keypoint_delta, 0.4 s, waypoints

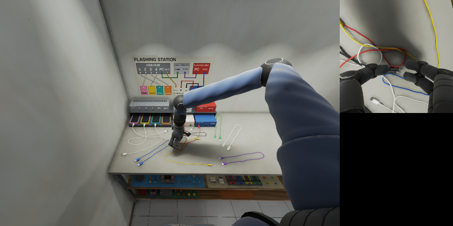R 54 722 502, -2 100 -3, -56 -4 -83, 35, tips 0 -29 159, 15 28 160, -15 28 160. Base. Camera 762, 0 65 76, 100 0 0

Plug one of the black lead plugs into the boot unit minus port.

R484521511495500497503500502t500500500i500500500m500500500 B500500500
